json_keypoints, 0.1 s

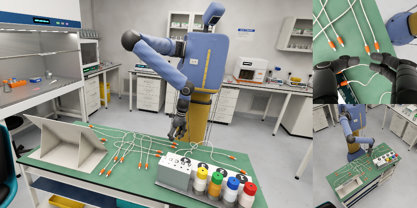R 624 -67 87, 0 -8 -100, -88 47 -4, 24, tips 0 -24 159, 15 23 160, -15 22 160. Base. Camera 1572 50 718, -89 -25 -38, -29 95 6
{"arm": {"points": [623.9, -56.9, 206.2, 643.7, -77.1, 87.5, 604.6, -56.5, 85.7], "thumb": [0.0, -24.1, 159.1], "index": [15.2, 22.8, 160.0], "middle": [-15.2, 22.4, 160.2]}, "base": [0.0, 0.0, 0.000]}

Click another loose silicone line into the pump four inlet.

{"arm": {"points": [601.5, -54.0, 201.3, 622.5, -63.8, 81.5, 579.1, -54.0, 81.3], "thumb": [0.0, -24.0, 159.1], "index": [15.2, 23.3, 160.1], "middle": [-15.2, 22.3, 160.2]}}
